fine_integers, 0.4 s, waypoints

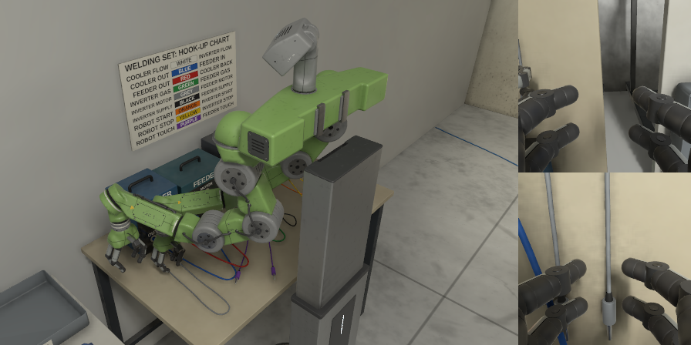R 429 221 45, -1 0 -100, 6 100 0, 28, tips 19 -22 146, 18 22 146, -18 23 146, -18 -23 146. L 429 379 168, 0 0 -100, 8 100 0, 44, tips 19 30 147, 18 -30 146, -18 -30 147, -18 30 147. Base. Camera -636 942 1227, 56 -64 -53, -75 -66 1
42941,22063,4538,-1015,-31338,63,2836,1851,-2223,14628,1842,2213,14624,-1842,2285,14613,-1842,-2336,14602,42859,37944,16820,-1202,-31369,77,4405,1870,3023,14655,1842,-2982,14633,-1842,-3016,14650,-1842,3010,14660,0,0,0

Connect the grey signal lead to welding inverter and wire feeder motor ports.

44633,18854,3311,-1154,-31426,59,2765,1851,-2191,14694,1842,2198,14659,-1842,2160,14647,-1842,-2228,14635,42846,37778,16866,-1103,-31374,-19,4410,1869,3009,14653,1842,-3048,14631,-1842,-3068,14639,-1842,3023,14654,-1,32,1
